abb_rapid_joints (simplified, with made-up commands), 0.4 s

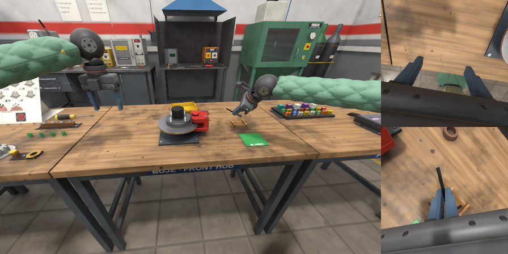R joints 116 65 -112 116 84 -53 -9, 788 -312 91, 54 27 -80, 79 -51 35, 5. L joints 107 54 -85 112 -74 103 -124, 683 258 192, 0 0 -100, -6 -100 0, 80. Torso joints 478. Base. Head -6 31. Camera 150 -10 409, 85 -9 -53, -10 -99 0
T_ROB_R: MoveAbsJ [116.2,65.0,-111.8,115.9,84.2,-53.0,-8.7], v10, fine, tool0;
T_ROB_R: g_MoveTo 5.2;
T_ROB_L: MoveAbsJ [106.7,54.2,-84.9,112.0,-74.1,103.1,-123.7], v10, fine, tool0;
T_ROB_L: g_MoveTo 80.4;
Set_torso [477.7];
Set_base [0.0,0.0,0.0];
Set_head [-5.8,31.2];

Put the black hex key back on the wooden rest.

T_ROB_R: MoveAbsJ [115.5,65.7,-115.7,117.0,76.3,-57.1,-35.3], v200, fine, tool0;
T_ROB_R: g_MoveTo 0.0;
